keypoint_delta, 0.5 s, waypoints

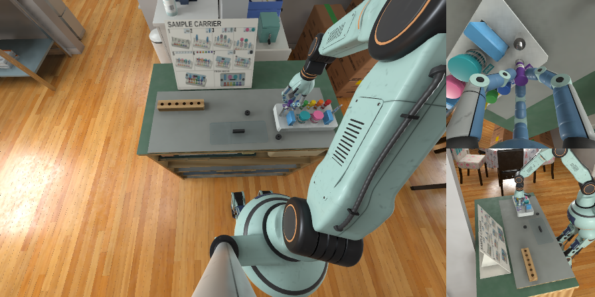R 320 573 461, 0 100 0, -32 0 95, 17, tips 0 -17 146, 15 8 146, -14 8 146. Base. Camera 1493, 0 93 36, 100 0 0

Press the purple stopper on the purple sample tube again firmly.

R497501494496500514505500488t500500500i499500500m501500499 B500500500
